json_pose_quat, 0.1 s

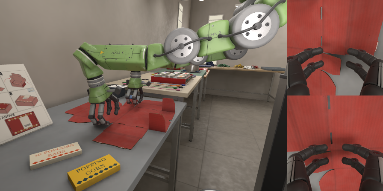R 605 -115 25, 0 4 -100, 9 99 4, 31, tips 18 -24 131, 18 23 131, -18 23 131, -18 -24 131. L 628 162 44, -16 -21 -97, 5 97 -22, 54, tips 18 35 136, 18 -35 135, -18 -36 135, -18 36 135. Base. Camera 344 706 300, 24 -94 -25, -97 -25 2
{"right": {"position": [0.605, -0.115, 0.025], "rotation": [0.001, 0.046, 0.999, 0.020], "gripper": 0.031, "thumb": [0.018, -0.024, 0.131], "index": [0.018, 0.023, 0.131], "middle": [-0.018, 0.023, 0.131], "ring": [-0.018, -0.024, 0.131]}, "left": {"position": [0.628, 0.162, 0.044], "rotation": [0.075, -0.032, -0.991, 0.109], "gripper": 0.054, "thumb": [0.018, 0.035, 0.136], "index": [0.018, -0.035, 0.135], "middle": [-0.018, -0.036, 0.135], "ring": [-0.018, 0.036, 0.135]}, "base": [0.000, 0.000, 0.000]}

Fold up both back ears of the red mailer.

{"right": {"position": [0.608, -0.091, 0.008], "rotation": [-0.002, 0.046, 0.999, -0.002], "gripper": 0.028, "thumb": [0.018, -0.023, 0.131], "ring": [-0.018, -0.023, 0.131]}, "left": {"position": [0.630, 0.163, 0.035], "rotation": [0.076, -0.036, -0.991, 0.105], "gripper": 0.055, "index": [0.018, -0.035, 0.136], "middle": [-0.018, -0.036, 0.136]}}
